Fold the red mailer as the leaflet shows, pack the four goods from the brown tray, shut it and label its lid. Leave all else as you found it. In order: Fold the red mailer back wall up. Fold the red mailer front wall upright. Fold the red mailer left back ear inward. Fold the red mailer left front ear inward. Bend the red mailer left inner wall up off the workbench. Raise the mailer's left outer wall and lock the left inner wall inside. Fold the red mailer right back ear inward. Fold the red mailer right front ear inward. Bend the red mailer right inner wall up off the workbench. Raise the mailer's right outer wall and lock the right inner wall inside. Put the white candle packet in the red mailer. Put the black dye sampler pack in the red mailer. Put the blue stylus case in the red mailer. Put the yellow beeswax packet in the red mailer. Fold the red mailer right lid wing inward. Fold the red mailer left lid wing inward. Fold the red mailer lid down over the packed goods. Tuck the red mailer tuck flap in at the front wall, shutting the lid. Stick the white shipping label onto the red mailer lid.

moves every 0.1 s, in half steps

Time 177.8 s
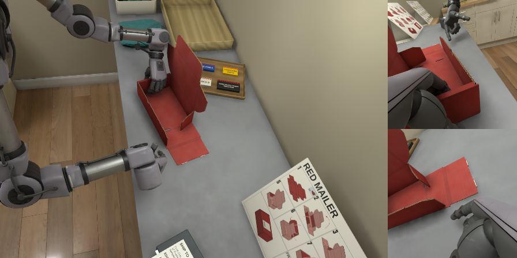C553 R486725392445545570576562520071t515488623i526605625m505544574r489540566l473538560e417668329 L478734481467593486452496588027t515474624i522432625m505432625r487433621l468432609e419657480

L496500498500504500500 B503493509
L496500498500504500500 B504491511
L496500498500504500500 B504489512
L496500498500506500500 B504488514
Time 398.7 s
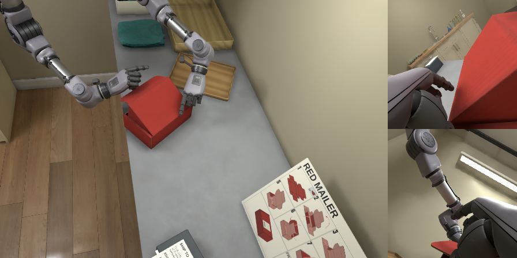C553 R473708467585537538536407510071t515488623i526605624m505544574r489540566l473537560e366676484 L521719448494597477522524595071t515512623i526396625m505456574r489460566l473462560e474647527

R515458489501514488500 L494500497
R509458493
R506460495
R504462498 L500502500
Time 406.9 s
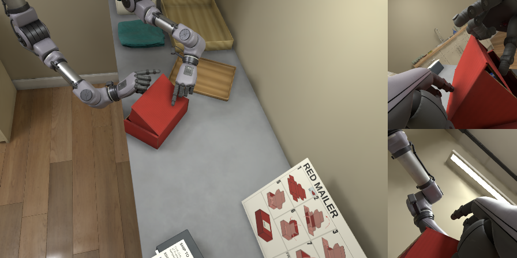C553 R486701456594527519526404507071t516488623i526605624m505544574r489540566l473537560e374674479 L511715456491596473516528595070t515512623i526398626m505456574r489460566l473462560e459663539

R498496502499510492500t499503501 L483484514
R498498502499508494500l500500499 L481482516i500501500
R498498502499506494500 L479482516i500499500
R498498502498506496500 L477484516i500497499
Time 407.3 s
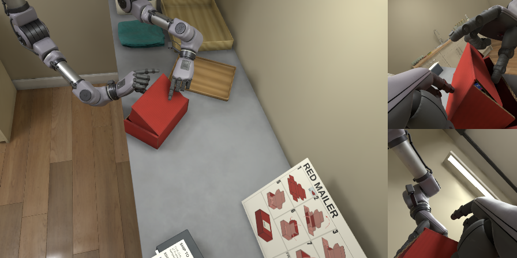C553 R486701456596524514523403506072t516487623i526605624m505544574r489540566l473537560e374675480 L508712459491596473516528595069t515512623i525400626m505456574r489460566l473462560e455666541

R498498502t498503501 L477490516i500496499
R498498502500502498500 L479496516i500496499
L481504512
R500498502 L485510509
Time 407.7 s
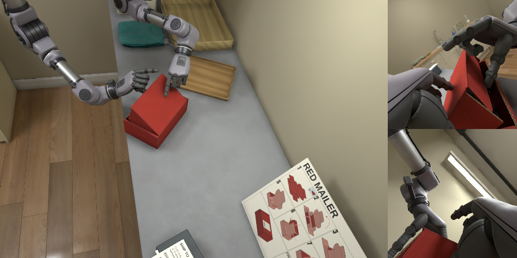C553 R485701456597523511523403506074t515485622i526605624m505544574r489540566l473537559e373675482 L504710462491596473516528595072t515512623i526394624m505456574r489460566l473462560e450669544

R498498502t498505501 L487516507
R496502502t499506501 L489520507
R494506503 L490520505
R492506505t499506501 L492520505
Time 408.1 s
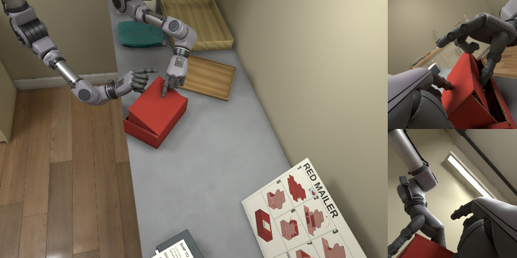C553 R484701457597523511523403506070t515489623i526605624m505544574r489540566l473537559e372675482 L502714463491596473516528595072t515512623i526394624m505456574r489460566l473462560e448670546

Rt498504501 Li500502501
Rt498503500 L496508502
Li499504501
hold
hold
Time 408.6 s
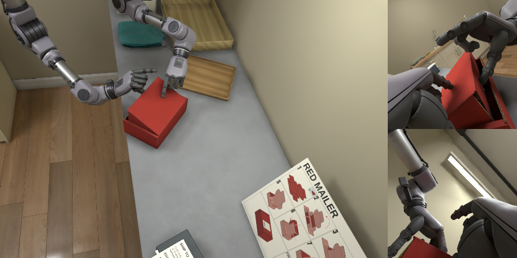C553 R483702457597523511523403505070t516489622i526605624m505544574r489540566l473537559e371675482 L501714463490596473516528595073t515512623i526393624m505456574r489460566l473462560e448670546

Rt498504501 Li499505502
Li499506502
hold
Li499507502
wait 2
Rt498504500 Li499507502
hold
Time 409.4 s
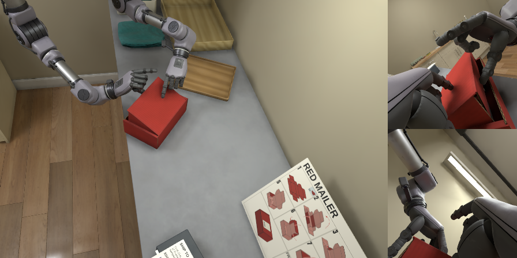C553 R483702457597523511523403505070t516489623i526605624m505544574r489540566l473537559e371675482 L501714463490596473516528595072t515512623i526394624m505456574r489460566l473462560e448670546

Li499507502
Rt498504501 Li499508502
hold
hold
L498506502502502500500i499508502
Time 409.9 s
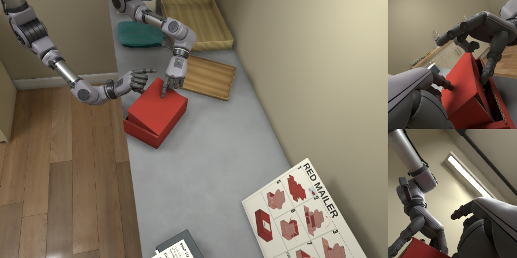C553 R483702457597523511523403505070t515489622i526605624m505544574r489540566l473537559e371675482 L501714463490596473516528595071t515512623i526395624m505456574r489460566l473462560e448670546

Rt497505501 Li499510503
Li499511503
Li499512503
Li498513503
L500506504
Rt497504501
Li499512503
